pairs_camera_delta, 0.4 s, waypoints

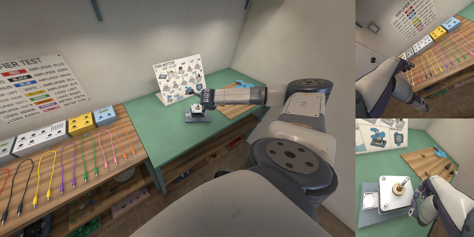R 173 -45 772, -8 63 77, 57 -61 56, 0, tips 17 34 107, 19 55 108, 6 44 69, -9 41 61, -21 40 55. L -518 191 131, 0 69 73, 59 59 -55, 96, tips 15 12 123, 21 -106 124, 4 -106 125, -13 -107 122, -28 -104 102. Base. Camera 612, 0 -69 -73

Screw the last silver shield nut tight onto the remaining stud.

R: position x=-2 y=+3 z=-1 rotation rx=-4.7 ry=+36.0 rz=+43.7 thumb thumb_x=+1 thumb_y=+8 thumb_z=-4 index index_x=+1 index_y=-8 index_z=-4 middle middle_x=+0 middle_y=+0 middle_z=-4 ring ring_x=+0 ring_y=+1 ring_z=-3 little little_x=+0 little_y=+0 little_z=-2 | L: position x=+0 y=-1 z=+1 | base forward=+0 left=-1 turn_left=+0.0
